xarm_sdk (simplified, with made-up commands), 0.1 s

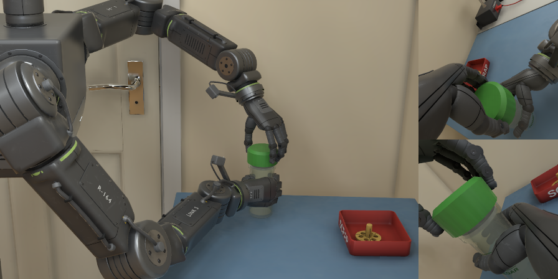R 493 243 897, 17 97 -16, 98 -18 1, 24, tips 13 17 103, 18 56 104, 4 51 104, -11 58 101, -22 67 91. L 484 218 966, -1 2 -100, -63 78 2, 60, tips 14 -4 105, 18 -77 105, 3 -78 105, -11 -73 102, -23 -72 92. Base. Camera 287 -1091 1466, 6 94 -34, 100 -6 1
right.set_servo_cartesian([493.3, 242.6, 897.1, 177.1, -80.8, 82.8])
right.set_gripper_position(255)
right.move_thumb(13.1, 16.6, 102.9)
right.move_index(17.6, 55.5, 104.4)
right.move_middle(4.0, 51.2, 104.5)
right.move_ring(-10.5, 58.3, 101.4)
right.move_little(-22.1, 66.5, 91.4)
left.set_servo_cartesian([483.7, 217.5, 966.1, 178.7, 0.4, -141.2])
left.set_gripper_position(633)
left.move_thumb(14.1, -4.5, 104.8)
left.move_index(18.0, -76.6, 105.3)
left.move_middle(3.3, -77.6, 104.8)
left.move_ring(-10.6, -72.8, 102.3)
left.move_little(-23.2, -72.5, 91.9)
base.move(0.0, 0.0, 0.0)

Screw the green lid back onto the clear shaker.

right.set_servo_cartesian([494.0, 242.1, 893.1, 178.7, -80.9, 81.2])
right.set_gripper_position(99)
right.move_thumb(11.1, 40.5, 98.0)
right.move_index(17.3, 39.5, 99.5)
right.move_middle(3.3, 46.5, 102.5)
right.move_ring(-11.0, 53.5, 99.3)
right.move_little(-20.2, 65.1, 91.3)
left.set_servo_cartesian([483.8, 219.6, 965.4, 179.7, -0.1, -174.7])
left.set_gripper_position(469)
left.move_thumb(13.1, -30.5, 101.3)
left.move_index(17.0, -60.1, 104.7)
left.move_middle(3.8, -67.7, 104.1)
left.move_ring(-10.2, -68.5, 102.3)
